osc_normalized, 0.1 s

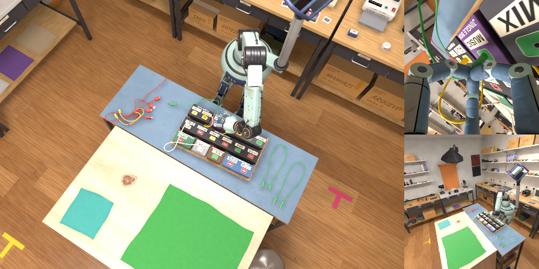R 422 77 82, -10 -77 -62, 92 16 -35, 2, tips 0 -10 133, 6 3 130, -8 7 133. Base. Camera 1095 351 1626, -34 -18 -92, -52 85 2

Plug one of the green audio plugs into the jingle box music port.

[0.003, 0.022, 0.021, 0.000, 0.000, 0.000, 0.63, 0.000, -0.013, -0.007, 0.000, 0.000, 0.000, 0.000, 0.000, 0.000, 0.000, 0.000, 0.000]
